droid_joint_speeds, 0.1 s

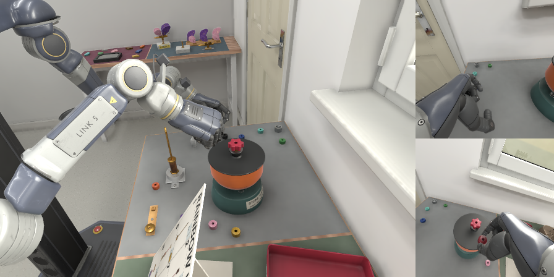R joints 23 68 -65 88 43 -77 62, 589 -18 233, 2 34 -94, 100 -4 1, 9, tips 15 30 124, 15 62 125, 7 45 63, -10 43 56, -22 42 51. L joints 59 30 -62 95 23 -62 50, 572 244 93, 25 -43 -87, -87 -50 0, 29, tips 16 -16 107, 16 -77 108, 6 -43 74, -10 -40 66, -21 -39 60. Torso joints 550. Base. Camera 676 -497 585, -15 80 -58, 99 12 -8

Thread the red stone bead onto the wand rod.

[-0.05, -0.09, -0.12, 0.48, 0.09, -0.09, 0.02, 1.00, 0.000, 0.000, 0.000, 0.000, 0.000, 0.000, 0.000, 0.000, 0.000, 0.000, 0.000, 0.000, 0.000, 0.000, 0.000, 0.00, -0.01, -0.01, -0.01, -0.01, 0.02, -0.01, 0.69, 0.000, 0.000, 0.000, 0.000, 0.000, 0.000, 0.000, 0.000, 0.000, 0.000, 0.000, 0.000, 0.000, 0.000, 0.000, 0.006, 0.000, 0.000, 0.00]
